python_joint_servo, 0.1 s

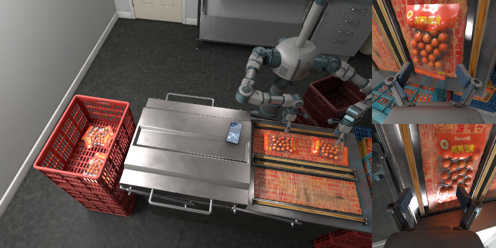R joints 88 18 -94 116 -108 90 8, 397 8 942, 23 -1 -97, 97 1 23, 96. L joints 42 70 -41 125 66 -83 126, 443 326 943, 33 -7 -94, -92 18 -34, 96. Torso joints 371. Base. Camera 1385 -482 2268, -56 -10 -82, -18 98 0
right.servo_j([1.539, 0.314, -1.636, 2.032, -1.892, 1.567, 0.148])
right.gripper.move(0.096)
left.servo_j([0.729, 1.220, -0.719, 2.183, 1.150, -1.450, 2.196])
left.gripper.move(0.096)
torso.move(0.371)
base.move(0.000, 0.000, 0.000)

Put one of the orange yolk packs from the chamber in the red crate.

right.servo_j([1.559, 0.311, -1.658, 1.993, -1.992, 1.547, 0.125])
